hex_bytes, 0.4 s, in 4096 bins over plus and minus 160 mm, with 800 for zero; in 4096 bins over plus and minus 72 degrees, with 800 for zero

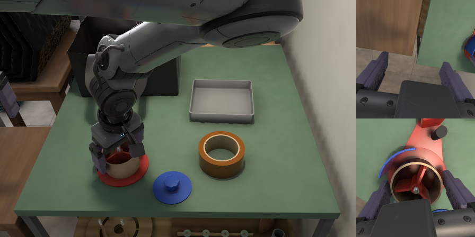R -169 573 501, -14 98 14, 71 0 70, 94. L -415 426 507, 0 100 0, 100 0 -4, 94. Camera 1397, -4 68 73, 100 6 0

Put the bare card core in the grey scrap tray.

7FF801802800800800094800800800800800800000
